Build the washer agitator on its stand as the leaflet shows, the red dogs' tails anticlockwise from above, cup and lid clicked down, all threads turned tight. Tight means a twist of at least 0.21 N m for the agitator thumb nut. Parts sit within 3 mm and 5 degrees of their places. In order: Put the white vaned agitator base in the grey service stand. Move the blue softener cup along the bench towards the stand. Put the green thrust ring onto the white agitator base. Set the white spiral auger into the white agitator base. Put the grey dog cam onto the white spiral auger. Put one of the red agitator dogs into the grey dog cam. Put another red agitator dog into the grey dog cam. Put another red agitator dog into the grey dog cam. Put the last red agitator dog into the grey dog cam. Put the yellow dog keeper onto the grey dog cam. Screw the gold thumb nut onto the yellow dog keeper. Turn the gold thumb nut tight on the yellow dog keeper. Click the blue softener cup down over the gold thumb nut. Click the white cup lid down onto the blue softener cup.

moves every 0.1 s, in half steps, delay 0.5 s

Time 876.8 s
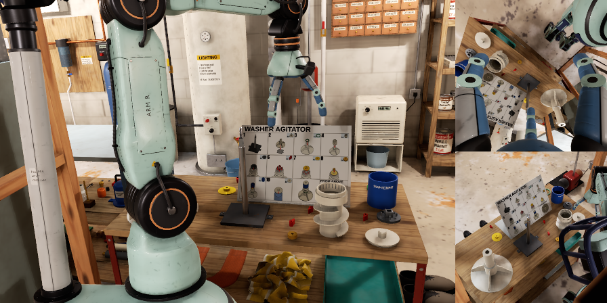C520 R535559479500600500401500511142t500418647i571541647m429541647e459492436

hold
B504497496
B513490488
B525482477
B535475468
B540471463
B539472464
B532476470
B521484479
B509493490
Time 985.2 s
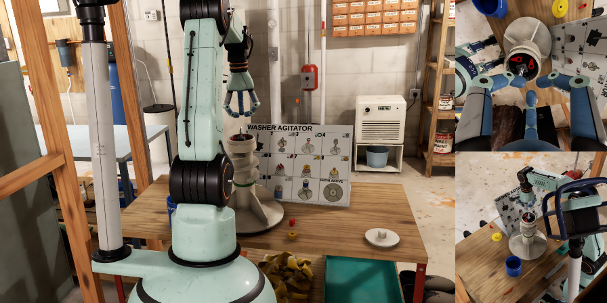C520 R508581563501600499587500550019t500482633i515509632m485509632e489498481

R494498501501500498500 B499527500
B499530500
R500500500 B499531500
B499530500
B499527500
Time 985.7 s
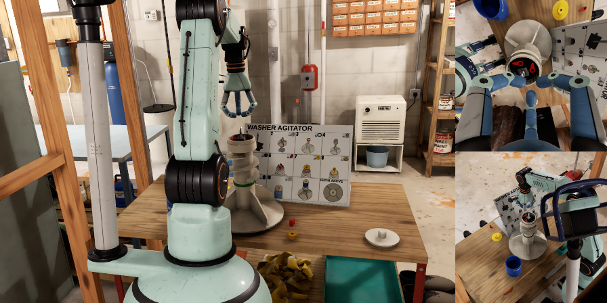C520 R502581564501600499587500550019t500482633i515509632m485509632e484498482

B499522500
B499515500
B500507500
hold
hold
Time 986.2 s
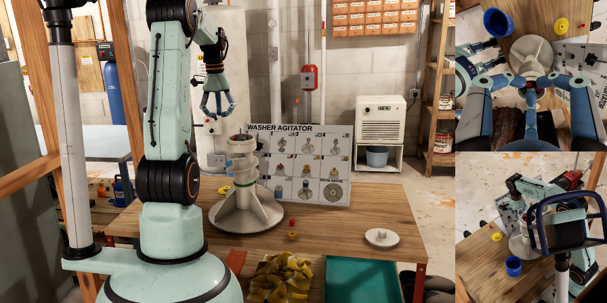C520 R486581568501600500587499550019t500482633i515509632m485509632e467498485

hold
hold
hold
hold
R504500498t500499499i501500500m499500500
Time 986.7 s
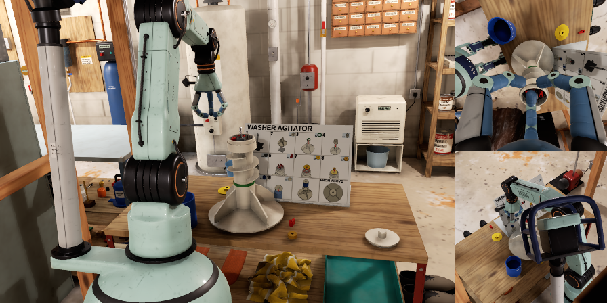C520 R482581569501600500587499550019t500482633i515509632m485509632e464498486

R519498489500506500500t500498499i502501500m498501500
R539496478500512500500t500498500
R564500461499522502500
R588508448499532502500
R600516440500542500500
R602526438497548501500
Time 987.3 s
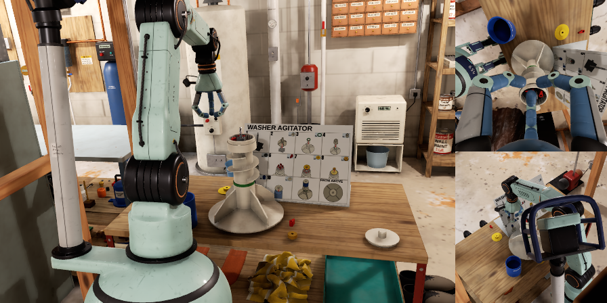C520 R483581568501600500587499549020t500482632i515509632m484509632e464498485

R603536439497552501500
R601548442498552499500
R593566444498556499500
R583580452499558502500
R566598462499560502500
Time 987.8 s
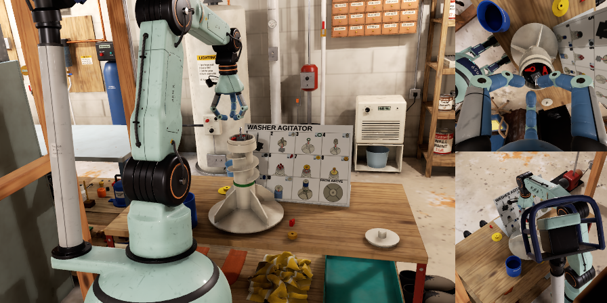C520 R505583555499600499598501522024t500480633i517510632m483510632e467497481

R552610472500560500500
R538620482500558500500
R529624488500556500500
R527626492500554500500
R527622492500550500500
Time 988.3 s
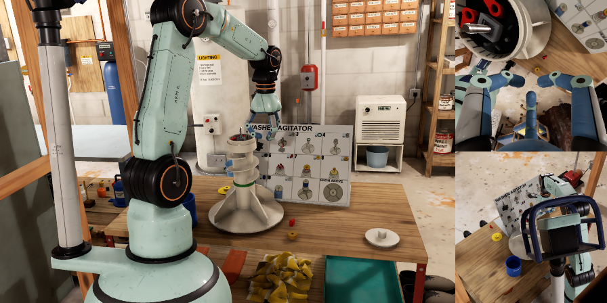C520 R531604540496600499593503464024t500480633i517510632m483510632e478501486

R523614494501542498500
R519600496501534498500
R514584497501528498500
R507568500501520498500
R502548501501512498500
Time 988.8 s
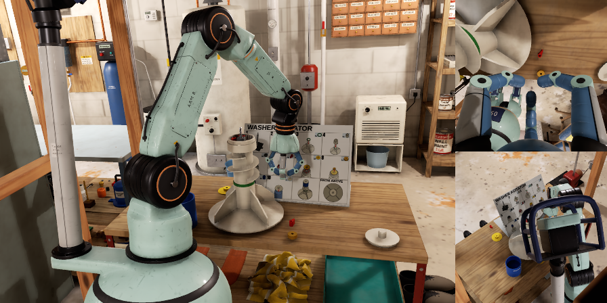C520 R540634536495600501566504425024t500480633i517510632m483510632e494513497

R500530500501508498500
R498514499
hold
hold
hold
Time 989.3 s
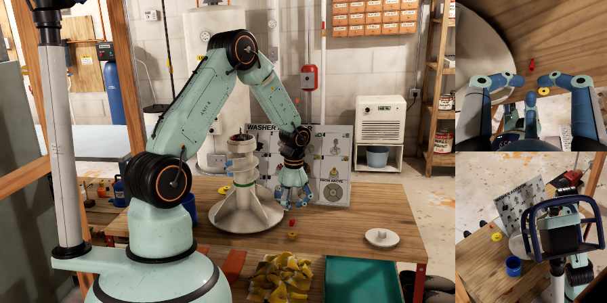C520 R544657535496600503543504410024t500480633i517510632m483510632e504525504

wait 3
R499522502500508500500
R498544503499516502500
R499548504
R498538503
R497522501
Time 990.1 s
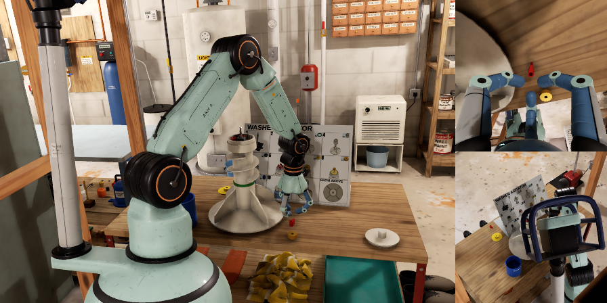C520 R544660535496600503541505409024t500480633i517510632m483510632e505526505

hold
R500500500
hold
Rt500505500i496497500m504498500
hold
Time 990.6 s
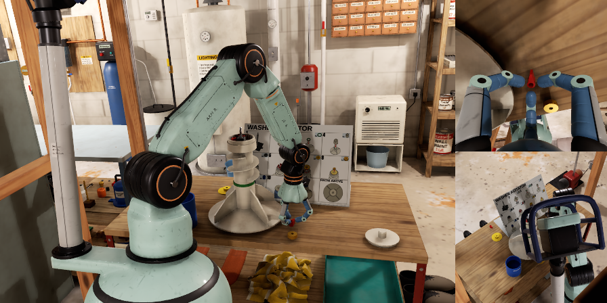C520 R543670536496600503535504406024t500480633i517510632m483510632e509533509

Rt500505500i496498500m504498500
Rt500500499i499500500m501500500
Rt500502499i497498498m503498498
Rt500502500i498499500m502499500
Rt500501500i498499499m502498499
Rt500501499i497499499m502498499
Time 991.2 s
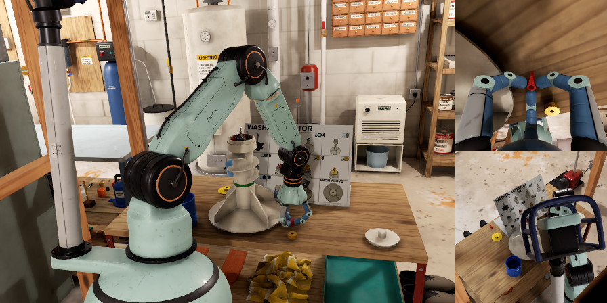C520 R543670536496600503535504406014t500485633i513508633m487508632e509533509

Rt500502499i496498498m503498498
hold
Ri497498498
hold
hold
R500476500
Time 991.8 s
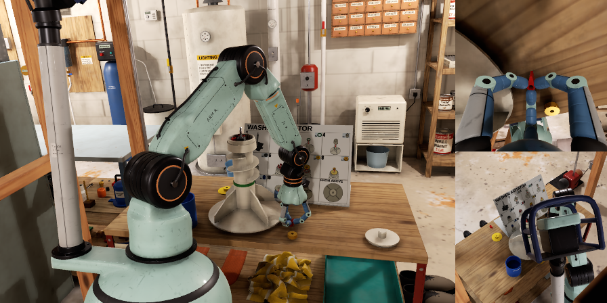C520 R543670536496600503535504406011t500486632i511507632m488507632e509533509

R499448502
R492420504500498500500
R486400507500496500500
R488388507500494500500
R493380503499494502500
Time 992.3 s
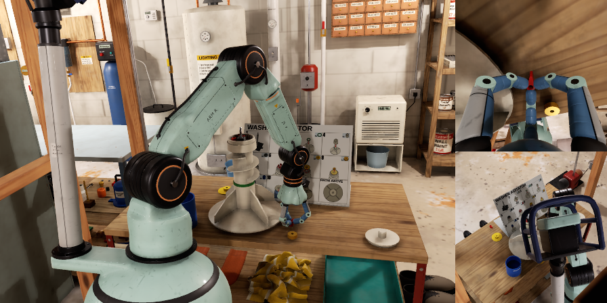C520 R543668536496600503535504406011t500487632i511507632m488507632e508531508

R501376498499492502500
R505378496499492502500
R495380504499492502500
R479384513499492502500
R461390527499492502500
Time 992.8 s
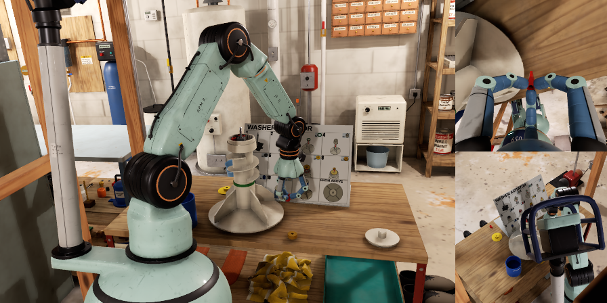C520 R541640537496600504538505408011t500487632i511507632m488507632e495514498

R444400537499492502500
R431412545499492502500
R425422548499492502500i498497498m503499499
R428438546499494502500
R436452542500496500500
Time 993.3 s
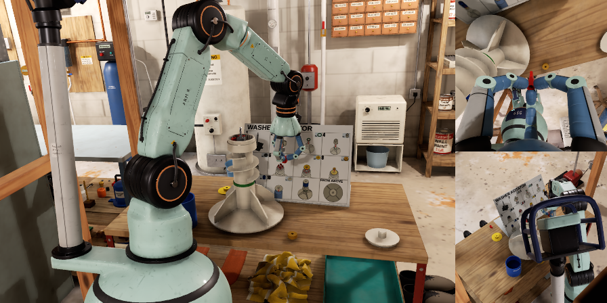C520 R537607540496600503545505411010t500487632i511507632m489507632e482503488

R448466535502496501500
R458476527
R476496515
R490510508499500502500
hold
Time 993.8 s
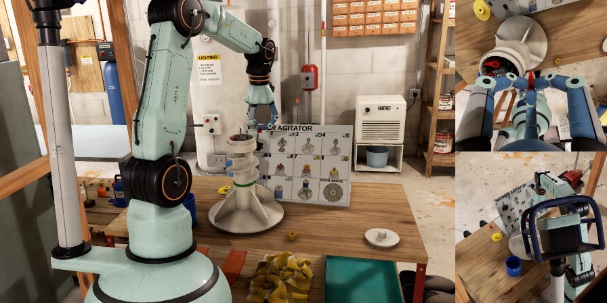C520 R518588552496600502551504414010t500486632i512506632m489507632e471498483

hold
hold
hold
hold
hold
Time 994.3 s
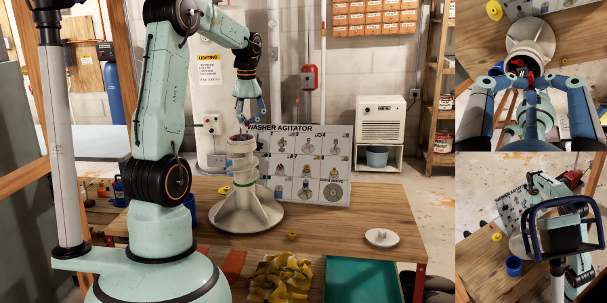C520 R511586556495600502552504414010t500486632i512506632m489507632e470498484

hold
R501518498501506498500
R501536498499512497500
R501542498498510499500
R500538500
R500528500m501498499
R500518500
R500514500501500498500
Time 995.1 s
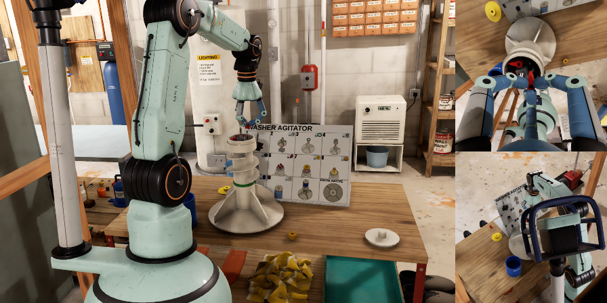C520 R512590556496600502548504412010t500486632i512506632m489507632e470499484

R500512500
hold
R500500500
hold
hold
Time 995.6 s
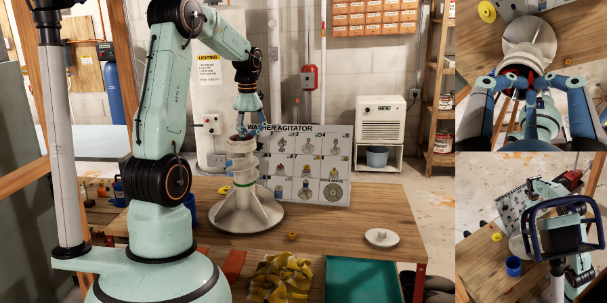C520 R512597556497600502546504411010t500486632i512506632m489506632e471500487

Rm501499500
Rt500501500i499499500m501500500
Rt500499500i501501500m499501500
Rt500496500i503502500m497502500
Rt500494500i505503500m495502500
Ri505503500m495502500
Ri503502500
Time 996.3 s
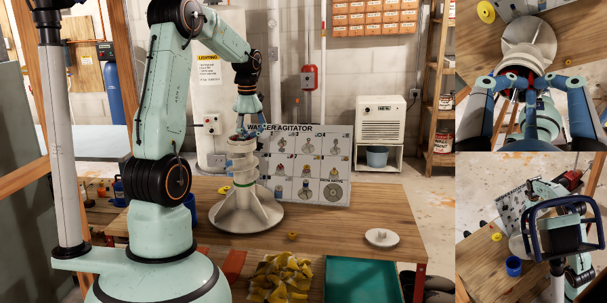C520 R512598556497600502546504411011t500486632i512506632m489506632e471500487

Rm498501500
R500496500
R500478500
R500460500
R498460506500498500500
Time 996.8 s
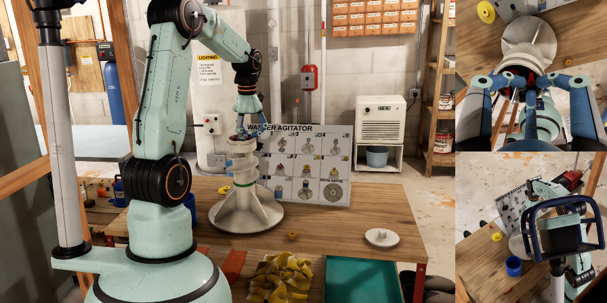C520 R512598556497600503546504411022t500480633i516509632m484509632e471500487

R498466521498494499500
R492472552497486498500
R486478582495478497500
R479492606493468496500
R472512618494460494500
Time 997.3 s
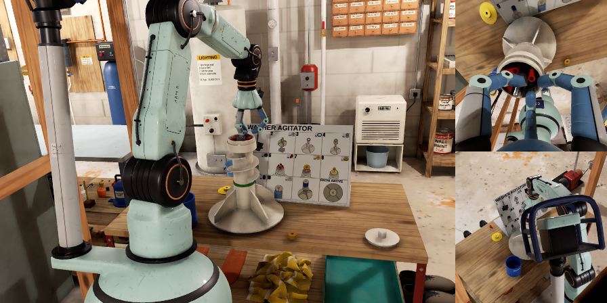C520 R512592556497600503546504411024t500480633i517510632m483509632e470499485

R466534619496454492500
R463552613497452491500
R462570607498448489500
R463584598499446487500
R465594585499446487500
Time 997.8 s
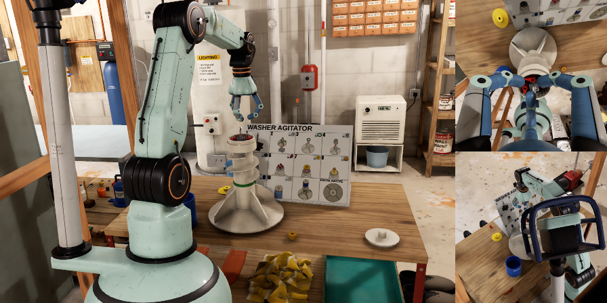C520 R508587576500600498564498423024t500480633i517510632m483509632e474508502

R467602579502444487500
R471608572503444488500
R476612565503446488500
R483618558505448489500
R493618553505452489500
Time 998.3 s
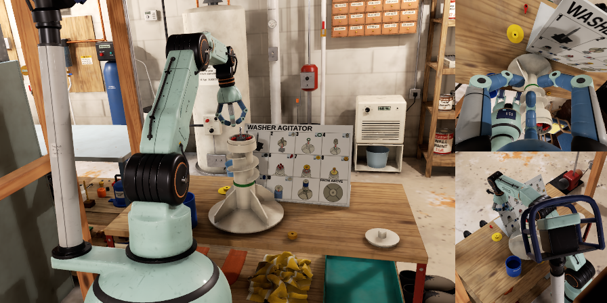C520 R498604605512599496592487462024t500480633i517510632m483509632e471529526

R507614548507456490500
R518604541507462493500
R528588531506470494500
R529568522505478496500
R522550514504486498500
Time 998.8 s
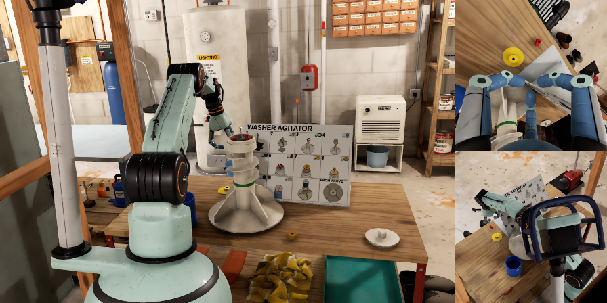C520 R492634624523597506597477510024t500480633i517510632m483509632e467550538

R516534508504492498500
R508518503
hold
hold
hold
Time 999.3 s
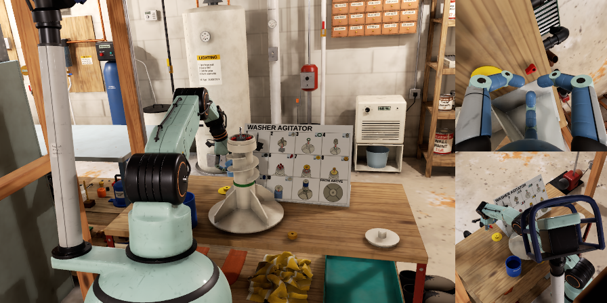C520 R497658633525596516588471536024t500480633i517510632m483509632e470567543

hold
hold
hold
R507520504502504501500
R512540508502508501500
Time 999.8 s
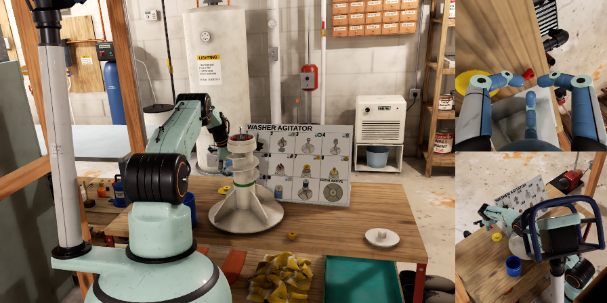C520 R498661633525595518587470538024t500480633i517510632m483509632e470568543

R512546508
R509538508
R507522504
R502506501
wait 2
Rt500505500i496498500m504498500
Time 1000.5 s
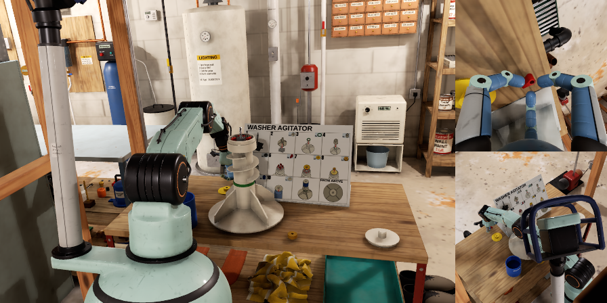C520 R500670635525595517589470535024t500480633i517510632m483509632e471578544

hold
Rt500505500i496498500m504498500
Rt500500499i499500500m501500500
Rt500502499i497498498m503498498
Rt500502500i498499500m502499500
Rt500501500i498499499m502499499
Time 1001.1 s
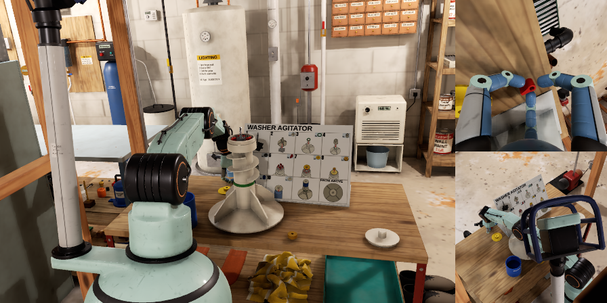C520 R501671635525595518589470535020t500483633i516509632m484509632e471579544

Rt500501499i498499499m502499499
Rt500502499i497498498m504498498
hold
Rm503498499
Rt500502499
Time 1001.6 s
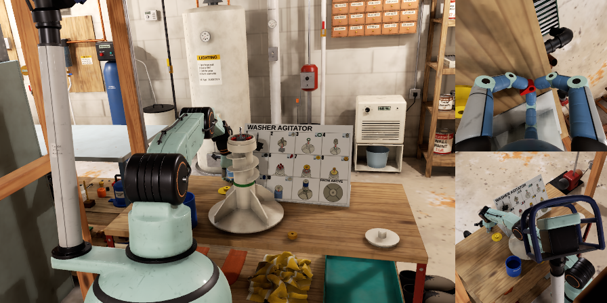C520 R501671635525595518589470535012t500486632i512507632m488507632e471579544

hold
R498488499
R494466498499500502500
R478444490497500505500
R449434476494500508500
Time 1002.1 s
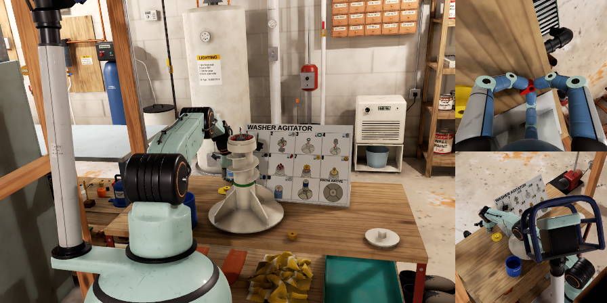C520 R501671635525595518589470535011t500486632i512507631m488507632e471579544

R424444466493500510500
R408468458492500512500
R408502458489500512500
R415532462489502512500
R432550469491500511500
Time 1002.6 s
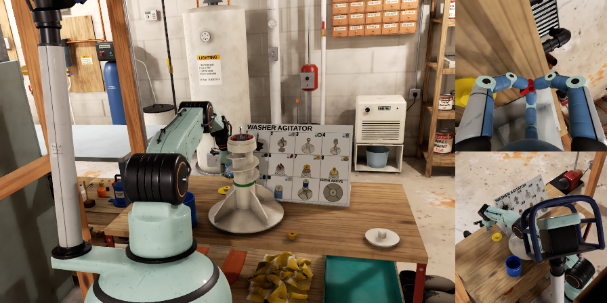C520 R497662634523596517589472535011t500486632i511506631m488507632e469567543

R456554480494500508500
R478548490497500505500
R491538496
R498522499
R500508500
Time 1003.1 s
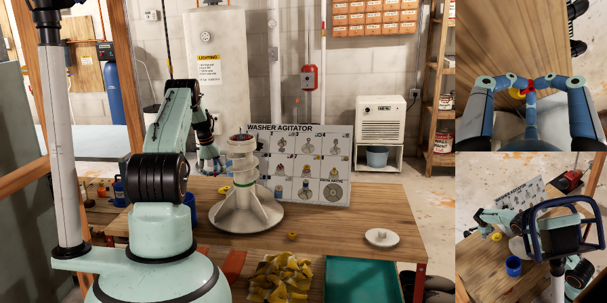C520 R473661623513599509592484536011t500486632i511506631m488507632e461557541

Ri498500500
R500500500
hold
Rt500501499i499499499m501499499
Rt500500499i500500499m501500500
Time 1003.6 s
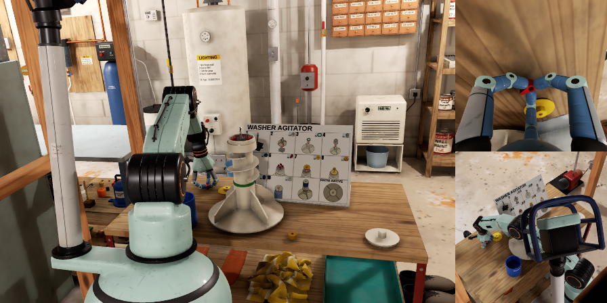C520 R468671621510599507592488537011t500486632i511506631m488507632e460562543

Rt500498500i502501500m498501500
Rt500495500i504502500m496502500
Rt500495500i504502500m496503500
Ri503502500m496502500
hold
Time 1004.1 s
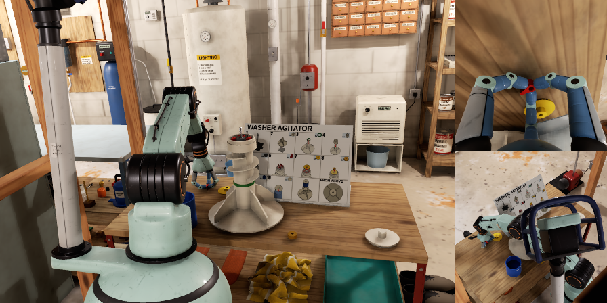C520 R468671621510599507592488537011t500486632i512507632m488507632e460562543

Ri502501500
R498490499t500499501i501501501
R497474498
R490464493500494500500
R480468487499480502500
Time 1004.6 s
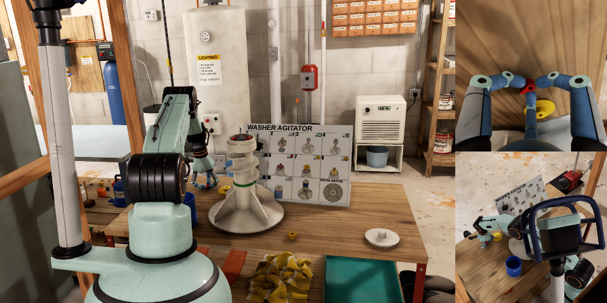C520 R468671621510599507592488537021t500481632i516509632m484509632e460562543

R468464479498460503500
R458454472496436502500
R457442471496420502500
R465436477495414504500
R484436487493414503500
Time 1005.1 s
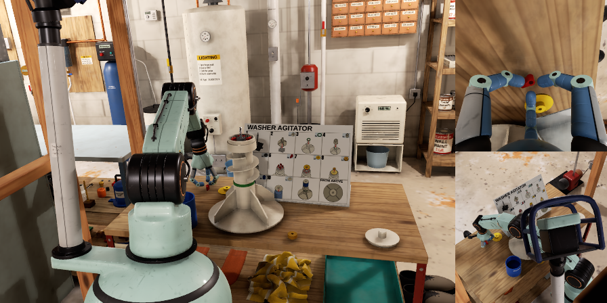C520 R467665620510599508591488541024t500480633i517510633m483510632e459555541

R507442504494416501500
R527456518494416501500
R542476528493416500500
R547504531494418498500
R543534529495416497500
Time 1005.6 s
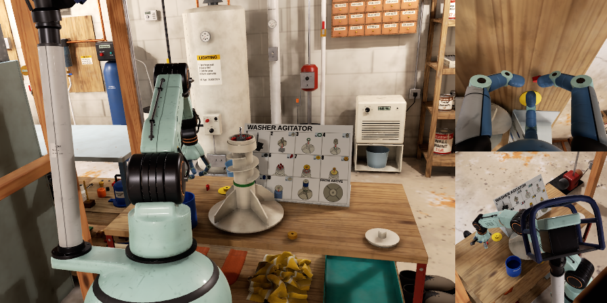C520 R457650613502600509545491589024t500480633i517510633m483509632e458540534

R532556521497420498500
R516566513498426496500
R502560504499440497500
R497548498501460498500
R497530498501478498500
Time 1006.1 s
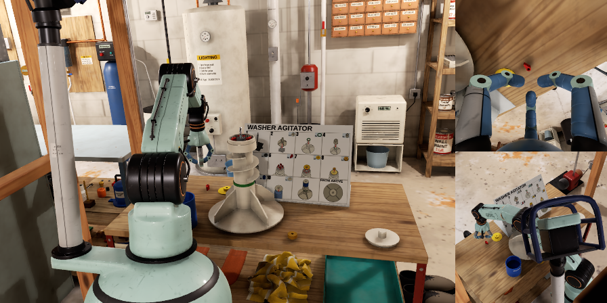C520 R466644619498600503467497595024t500480633i517510633m483509632e463549538

R498512499
hold
R498498499500500500500
hold
R500500500
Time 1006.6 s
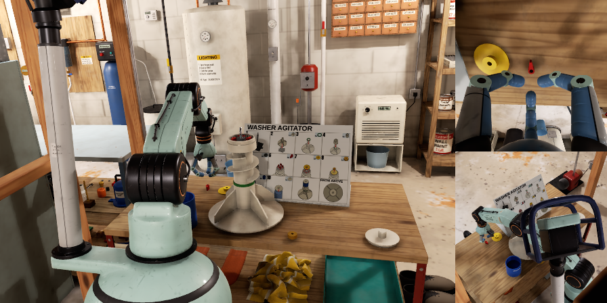C520 R468659621500600500423500563024t500480633i517510633m483509632e463560542

hold
hold
R500522500500498500500
R499544497
R501548498500498500500
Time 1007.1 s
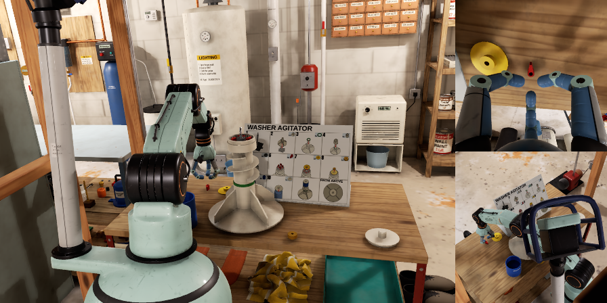C520 R468660621500600500421500562024t500480633i517510633m483509632e463560542

R500538500
R500520500
hold
R500500500
hold
Rt500506500i496497500m504498501
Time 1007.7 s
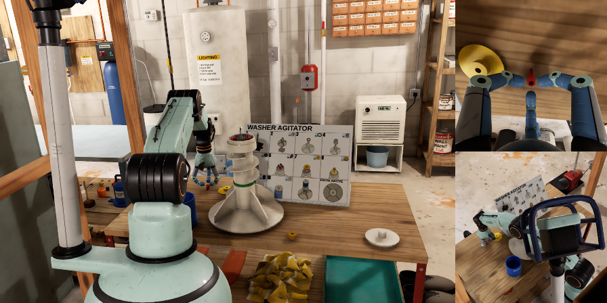C520 R468669620500600500420500561024t500480633i517510633m483509632e463566543

hold
Ri495497500m504498500
Rt500501499i498499499m502499499
Rt500502498i496498497m504498497
Rt500501499i498499499m502499499
Rt500502499i496498498m504498498
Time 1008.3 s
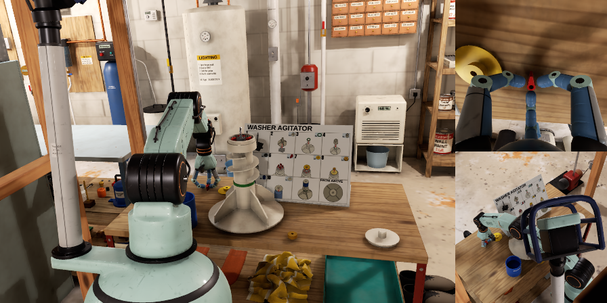C520 R468670620500600500420500561017t500484633i515508633m485508633e463566543

Ri498499499m502499499
hold
Ri498499499m502499499
hold
hold
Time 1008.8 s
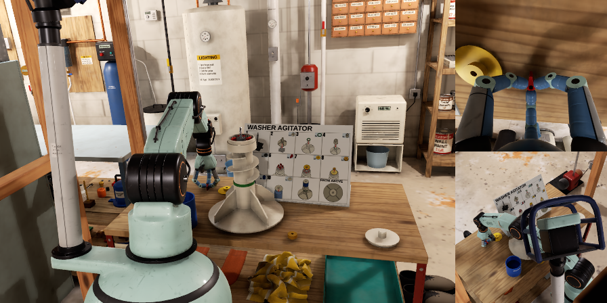C520 R468670620500600500420500561011t500486632i512506632m488507632e463566543

R500474500
R502442497500496500500
R509412482500486500500i497498498
R518394466500478500500
R523386451500470500500
R528386440497466501500
R529384435497462501500
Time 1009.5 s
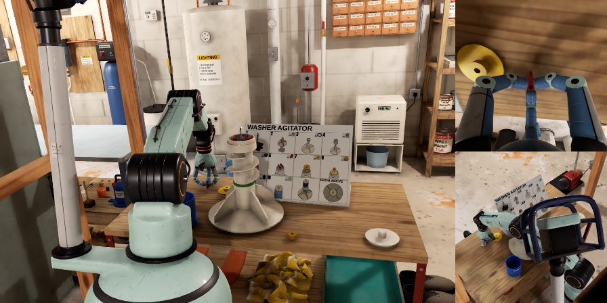C520 R468664620500600500420500560011t500486632i511506632m488507632e463561542

R525384437498460499500
R521380440498456499500
R519380443497456501500
R520382441497456501500
R526386436497456501500
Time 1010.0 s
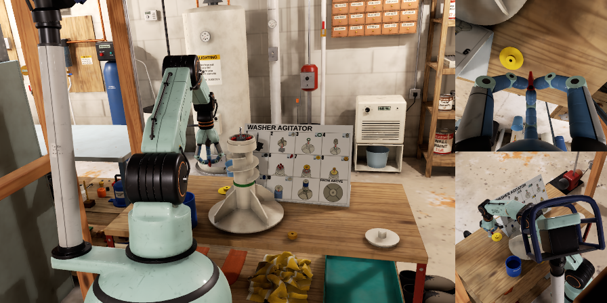C520 R475633607500600501406499535011t500486632i511506632m488507632e466532528

R534396424497456501500
R543410414498456499500
R557432404498460499500
R563452398497462501500
R562472404497468501500
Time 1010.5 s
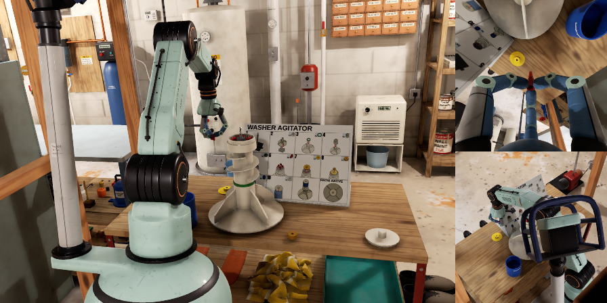C520 R481601590500600501400500494011t500486632i511506632m488507632e467511508

R559486412498474499500
R551496428498480499500
R538504446498486499500
R523512470
R512516486498498499500
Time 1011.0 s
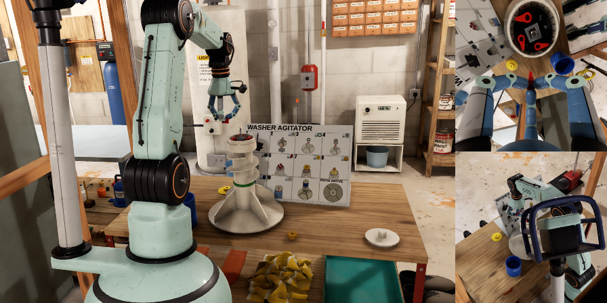C520 R496584564499600501409500459011t500486632i511506632m488507632e466498485

R503512495498498499500
hold
hold
hold
hold
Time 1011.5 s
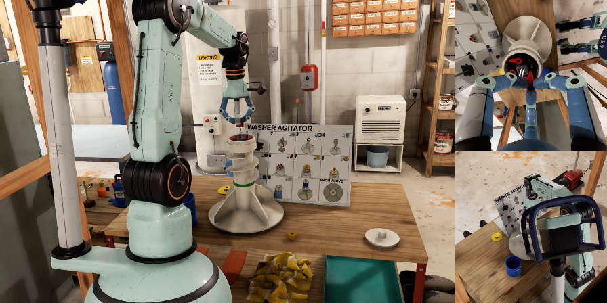C520 R504585552500600501414500449011t500486632i511506632m488507632e465496478

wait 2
R500518500499502502500
R501536498499504502500
R501542498500504500500
R500536500
R500526500
R500520500
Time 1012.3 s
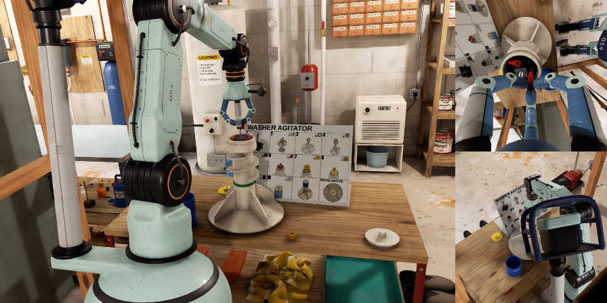C520 R504588552500600500414500449011t500486632i511506632m488507632e466496479

R500514500
R500510500
R500506500
hold
hold
